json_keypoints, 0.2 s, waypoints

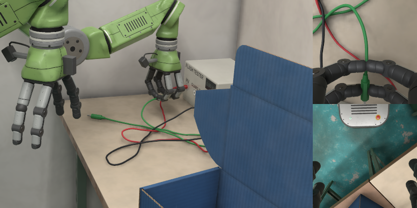R 318 3 187, 0 0 -100, 0 100 0, 126, tips 18 -74 147, 18 74 147, -18 74 147, -18 -74 147. L 358 563 55, 0 0 -100, -85 53 0, 0, tips 19 7 131, 18 -4 131, -18 -10 129, -18 12 129. Base. Camera 777 -768 571, -29 89 -36, 94 33 5
{"right": {"points": [318.4, 3.4, 306.9, 318.2, -69.9, 187.0, 318.2, 76.2, 186.7], "thumb": [18.4, -73.8, 146.7], "index": [18.4, 73.6, 146.7], "middle": [-18.4, 73.6, 146.7], "ring": [-18.4, -73.6, 146.7]}, "left": {"points": [357.7, 563.3, 175.1, 349.3, 568.4, 55.1, 366.4, 557.9, 55.2], "thumb": [19.0, 6.8, 130.6], "index": [18.4, -4.4, 130.6], "middle": [-18.4, -10.1, 129.1], "ring": [-18.4, 11.6, 129.0]}, "base": [0.0, 0.0, 0.000]}

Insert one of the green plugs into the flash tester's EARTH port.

{"right": {"points": [318.2, 3.4, 306.9, 318.1, -69.8, 187.0, 318.1, 76.3, 186.8]}, "left": {"points": [371.5, 568.5, 168.0, 364.2, 575.8, 48.0, 379.2, 562.5, 48.0], "thumb": [18.7, -11.8, 114.9], "index": [18.4, 23.3, 105.1], "middle": [-18.4, 16.8, 108.4], "ring": [-18.4, -14.8, 108.5]}, "base": [-0.1, 0.0, 0.000]}
